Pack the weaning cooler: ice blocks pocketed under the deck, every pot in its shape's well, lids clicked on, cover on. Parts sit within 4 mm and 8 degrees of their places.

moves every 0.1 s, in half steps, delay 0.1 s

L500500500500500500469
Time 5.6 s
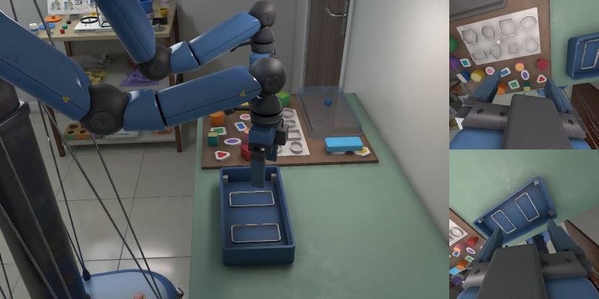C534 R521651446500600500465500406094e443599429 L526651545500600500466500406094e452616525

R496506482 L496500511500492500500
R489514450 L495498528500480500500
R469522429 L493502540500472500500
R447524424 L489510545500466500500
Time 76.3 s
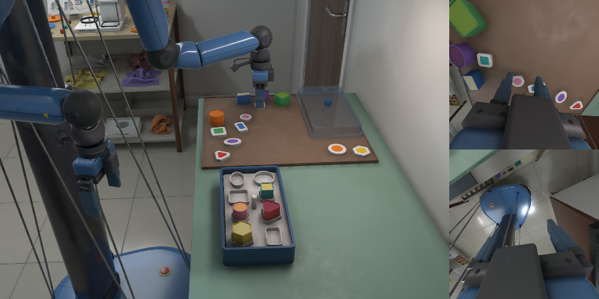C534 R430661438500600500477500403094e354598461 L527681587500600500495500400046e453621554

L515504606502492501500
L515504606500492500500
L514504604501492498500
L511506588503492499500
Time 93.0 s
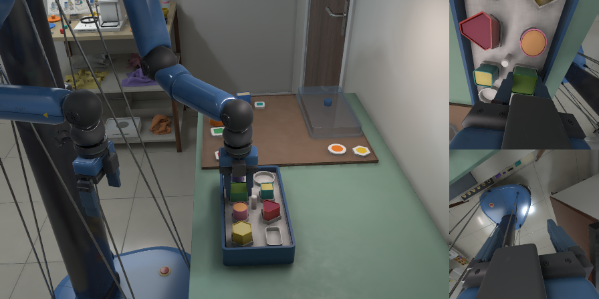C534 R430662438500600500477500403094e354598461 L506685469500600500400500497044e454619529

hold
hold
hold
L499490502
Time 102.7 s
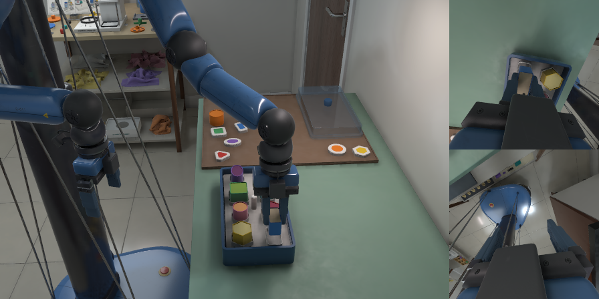C534 R430662438500600500477500403094e354598461 L526675432500599486400500497027e476599501

L500540500
L500540500
L500528500
L499520502
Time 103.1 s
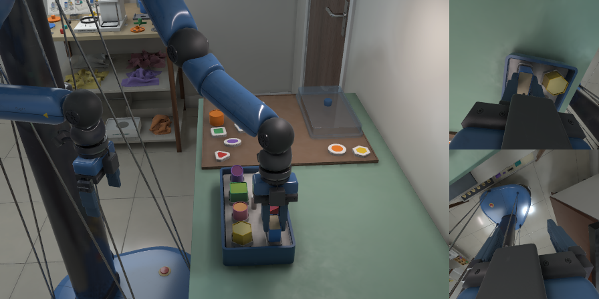C534 R430662438500600500477500403094e354598461 L526682432500599486400500496027e478596499

L499512502
L500504500
L500502500
hold
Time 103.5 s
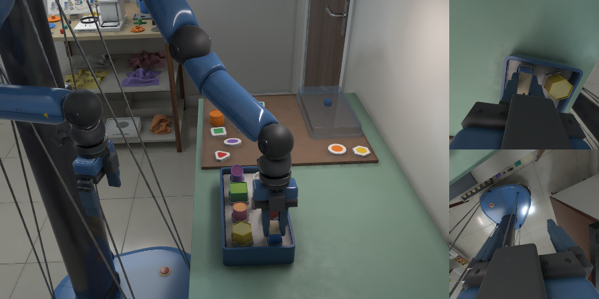C534 R430661438500600500477500403094e354598461 L526685432501599486400500496027e479595497

hold
L500502500500500500510
hold
hold
hold
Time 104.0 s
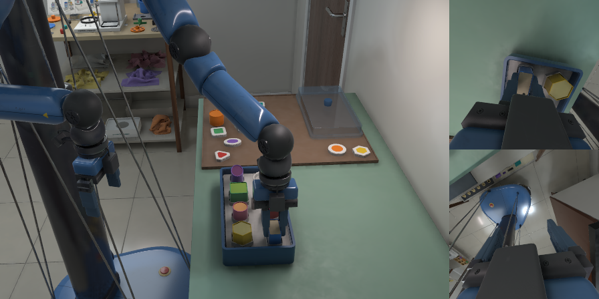C534 R430662438500600500477500403094e354598461 L526685432501599486400500496034e479594497

L500484500
L500454500
L496444520502494501527
L486454554504480501500
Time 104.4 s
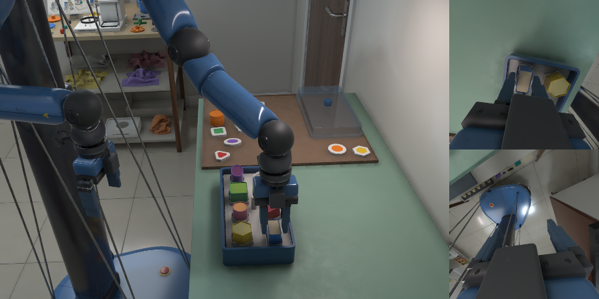C534 R430662438500600500477500403094e354598461 L526682432501599486400500496037e478597499

L479474584504472499500
L476492599506468500500
L476502606506466502500
L476504606505466504500
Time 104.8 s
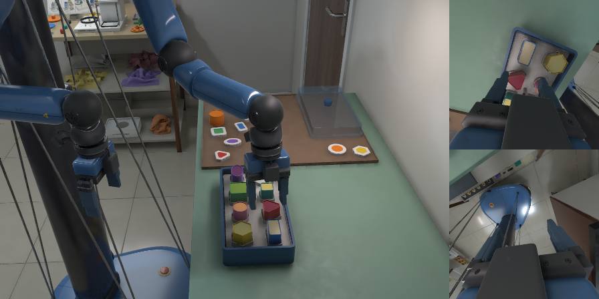C534 R430662438500600500477500403094e354598461 L522674448503599489402501478064e468610514

L476504606507466504500
L473504607508466503500
L473504607506466502500
L473504607505466504500
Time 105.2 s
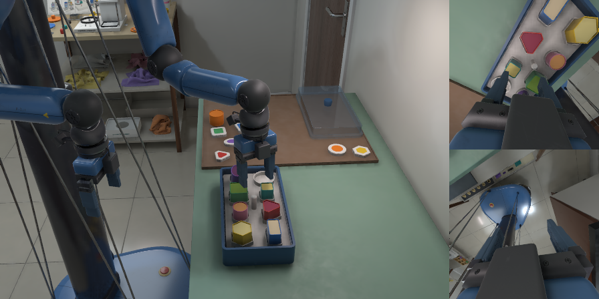C534 R430662438500600500477500403094e354598461 L517674471503600494411500454064e457618530

L474504605505468504500
L474504605507468504500
L474502605507466504500
L474502603505466504500
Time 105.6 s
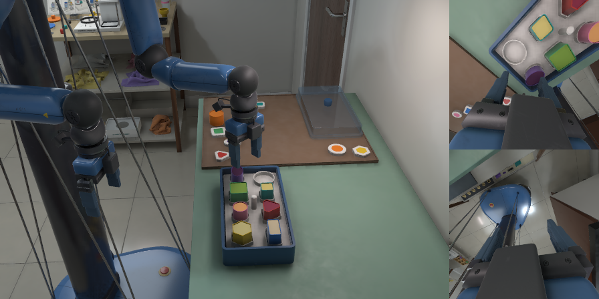C534 R430661438500600500477500403094e354598461 L511675494502600498425500434064e446622542

L474504605504466506500
L474504605504468506500
L472502603505468504500
L472502603505466504500
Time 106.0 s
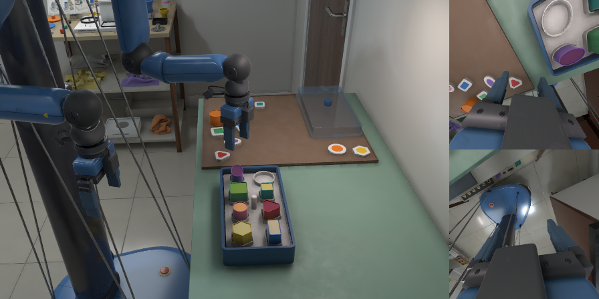C534 R430662438500600500477500403094e354598461 L506675517499600500444500417064e434622550

L474502603503466505500
L474502603503468505500
L474504603504468506500
L472504603504466506500
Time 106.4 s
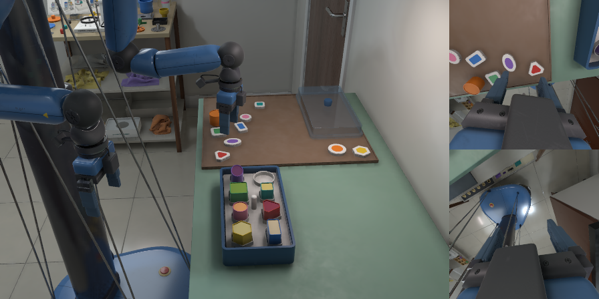C534 R430661438500600500477500403094e354598461 L500675539495600501467499406064e424621550

L472502604503466505500
L474502605503468505500
L474506603502468507500
L475510601502468507500
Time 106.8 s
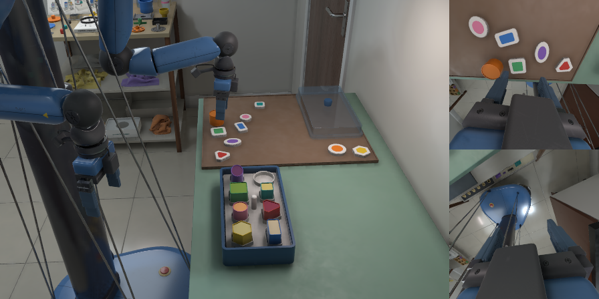C534 R430661438500600500477500403094e354598461 L494676562491600500492499400064e421620544

L477520587503470505500
L486536563503474505500
L492534537503482505500
L497516516
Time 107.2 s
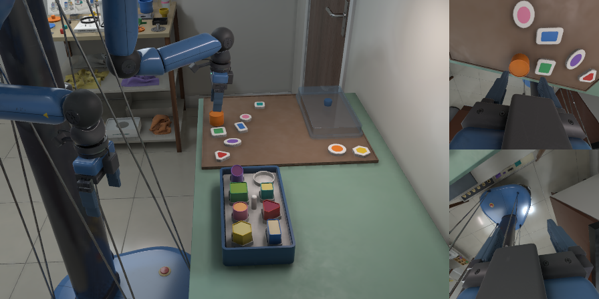C534 R430661438500600500477500403094e354598461 L489681580487599497514499401064e427621542

L501504504
hold
hold
L500520500
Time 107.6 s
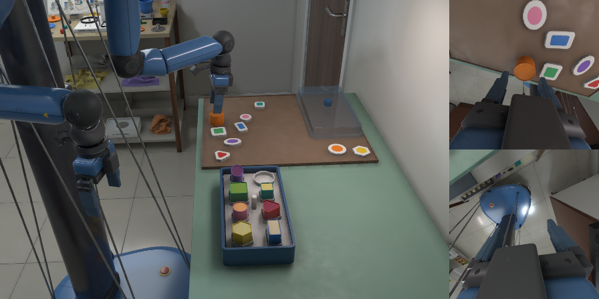C534 R430661438500600500477500403094e354598461 L489683582486599498517500402064e428621542

L500540500
L500544500
L500538500
L500522500
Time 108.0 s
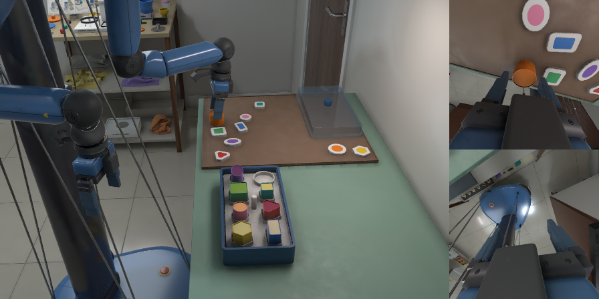C534 R430661438500600500477500403094e354598461 L489690582486599498517500402064e429621542

L500506500
L500500500
L500500500501500498475
hold
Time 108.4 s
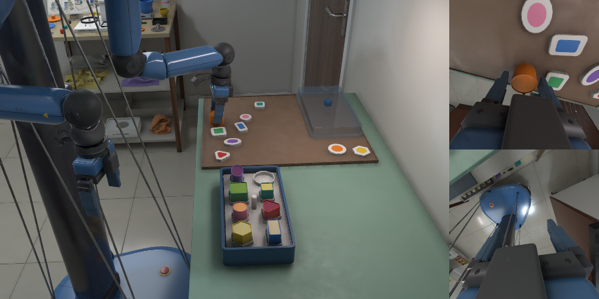C534 R430661438500600500477500403094e354598461 L489693582486599498517501402064e429622542

hold
hold
hold
hold
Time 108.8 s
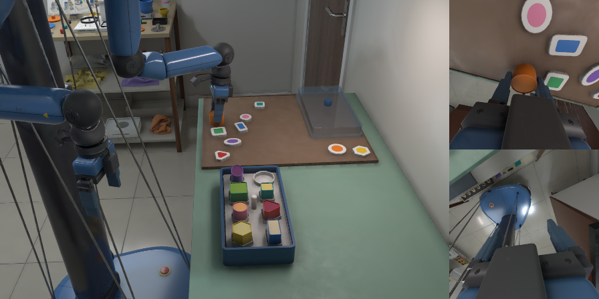C534 R430661438500600500477500403094e354598461 L489693582487599498517501402050e429621542

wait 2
L498480499
L501462496
L510460476500504500500
L519466449499510502500
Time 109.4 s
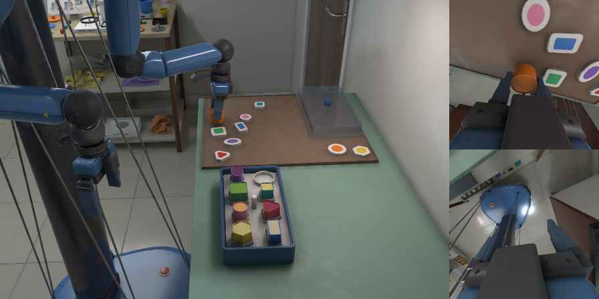C534 R430661438500600500477500403094e354598461 L489689582487599498517501402050e428621542

L526476427499512502500
L533484412498514499500
L537486407498514499500
L535486406498514499500
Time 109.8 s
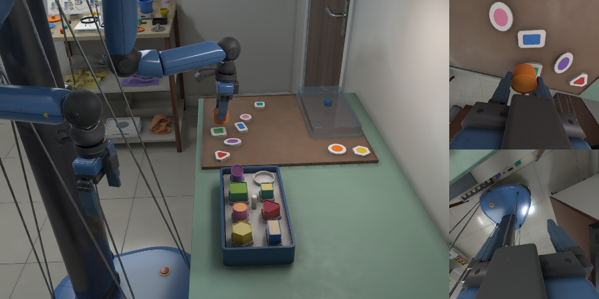C534 R430661438500600500477500403094e354598461 L494683567486599500508501400050e426621544

L537484407498514499500
L538484405498514499500
L536484404498516499500
L536484404498516499500
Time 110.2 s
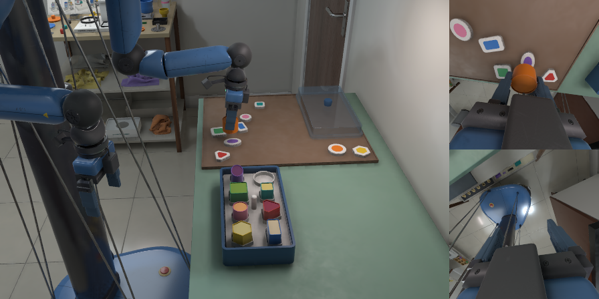C534 R430661438500600500477500403094e354598461 L502680546486599502498501400050e430622548

L538484405497514501500
L537484407497514501500
L535482406498514499500
L536482404498514499500
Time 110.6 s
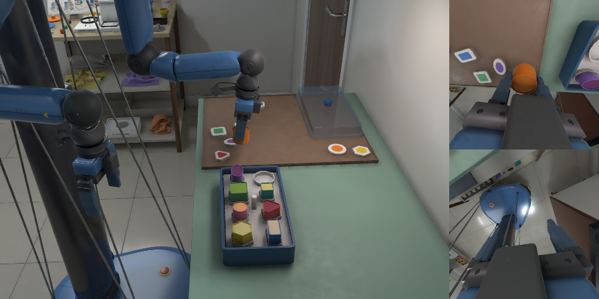C534 R430661438500600500477500403094e354598461 L509676526486599503486501401050e441622547

L538484405498514499500
L538484405498514499500
L537488407498514499500
L536494411500514500500
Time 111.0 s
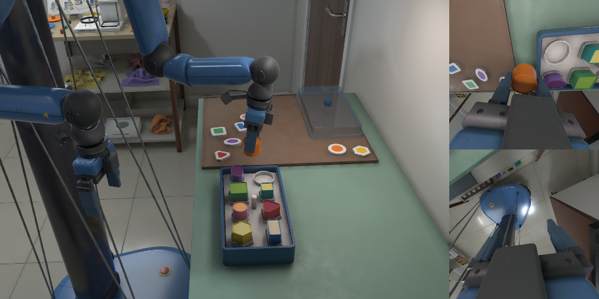C534 R430661438500600500477500403094e354598461 L517673505487599504475501403050e454620539

L528508429500512500500
L518518451498510499500
L508514475
hold
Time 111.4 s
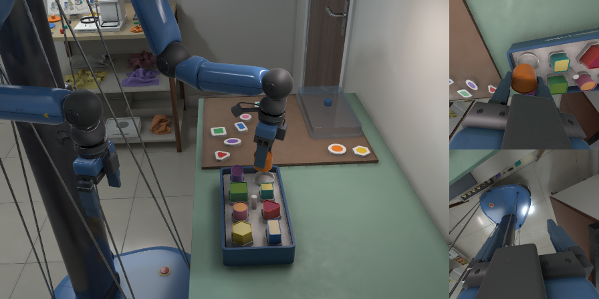C534 R430662437500600500477500403094e354598461 L523675489487599505466501406050e464617530

hold
hold
hold
hold
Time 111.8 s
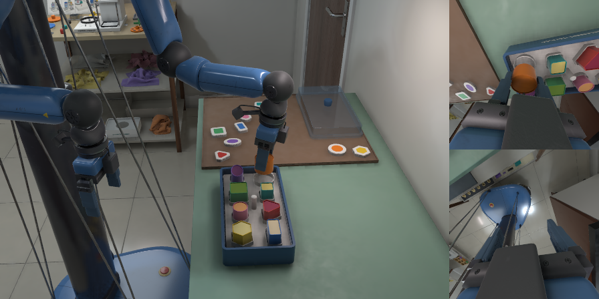C534 R430661438500600500477500403094e354598461 L523675488487599505466500406050e464616530

L500520500
L500540500
L500540500
L502530501
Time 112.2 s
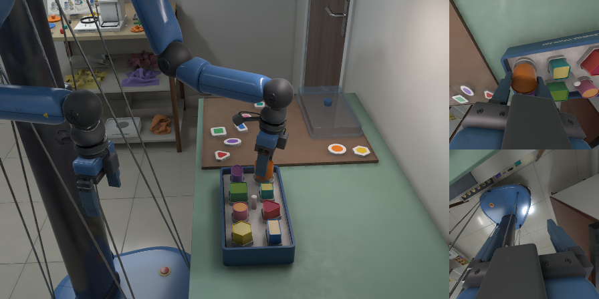C534 R430662438500600500477500403094e354598461 L523681488487599505466500406050e465616530

L500520500
L500512500
L500506500
hold
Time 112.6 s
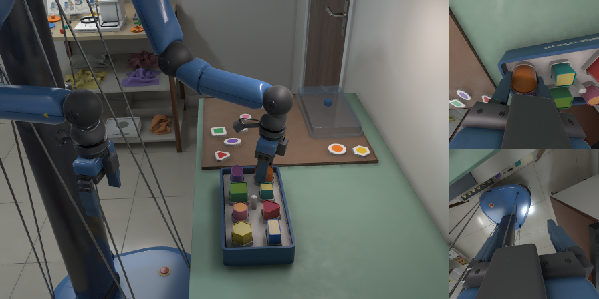C534 R430661438500600500477500403094e354598461 L524685488487599505466500406050e465616529

hold
hold
L500502500500500500510
hold
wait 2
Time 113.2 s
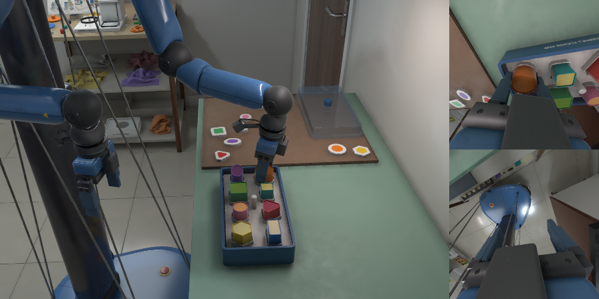C534 R430662438500600500477500403094e354598461 L524685488488599505466501406056e465616529

L500484500
L499456502
L489444513
L471454537499500497500
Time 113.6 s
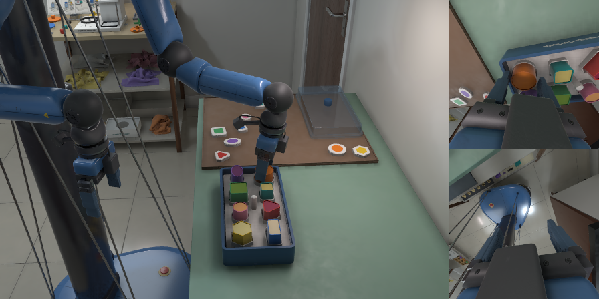C534 R430662438500600500477500403094e354598461 L524680488488599505466500406060e465616530

L456476557497500495497
L445494570497500495500
L441506575499502496500
L443512576500502494500
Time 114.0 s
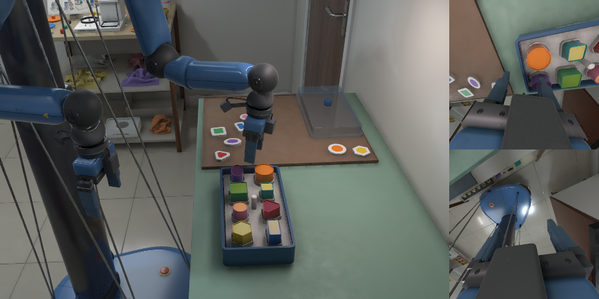C534 R430662438500600500477500403094e354598461 L515674499491600503466500406059e452621539

L444512574498500493500
L443510572497500495500
L445516570499500496500
L448528567500500494500
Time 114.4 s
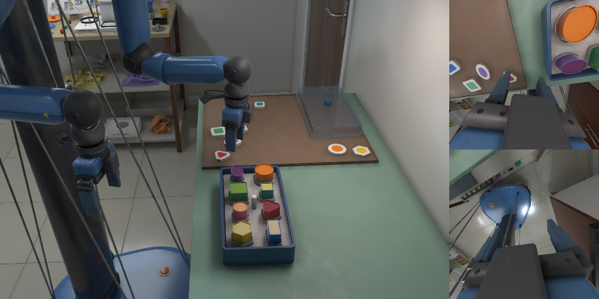C534 R430661438500600500477500403094e354598461 L503676516495600501465500406057e434622550

L460540552500502494500
L475550532499502496500
L489542515499500497500
hold
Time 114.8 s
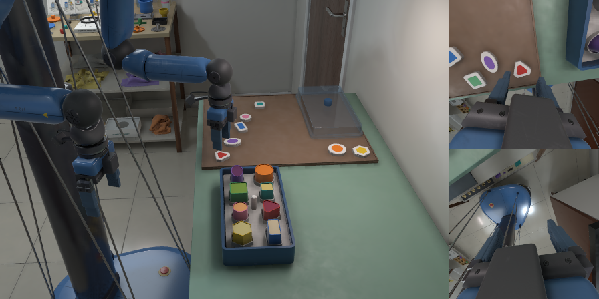C534 R430661438500600500477500403094e354598461 L495683526499600501465500406057e420620554

hold
hold
L500500500
L500512500
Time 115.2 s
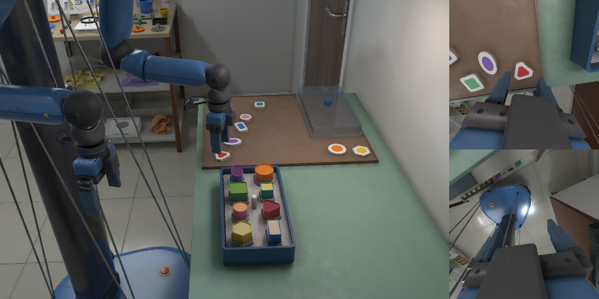C534 R430662438500600500477500403094e354598461 L494687528500600500465500406057e419620555

L500534500
L500546500
L500546500
L500532500
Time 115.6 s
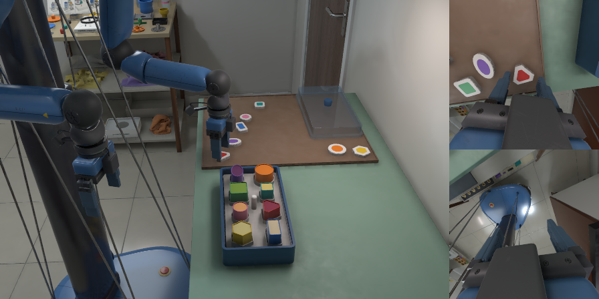C534 R430661438500600500477500403094e354598461 L494694528500600500465500406057e420620554

L500514500
hold
L500500500500500500476
hold
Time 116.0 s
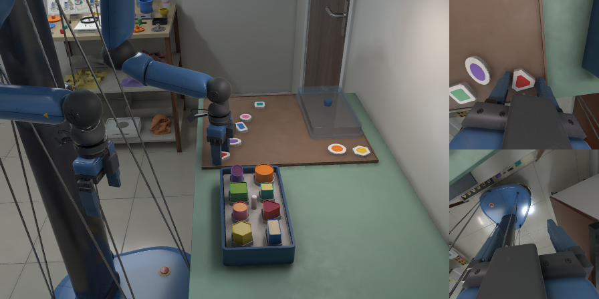C534 R430661438500600500477500403094e354598461 L494698528500600500465500406057e421620554

hold
hold
hold
hold
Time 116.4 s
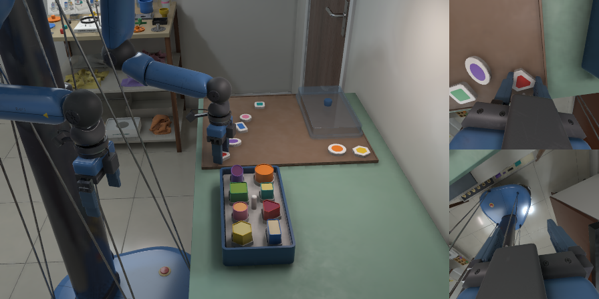C534 R430662438500600500477500403094e354598461 L494698527500600500465500406044e421620554

hold
hold
L500480500
L501458498
L503444491500502500500
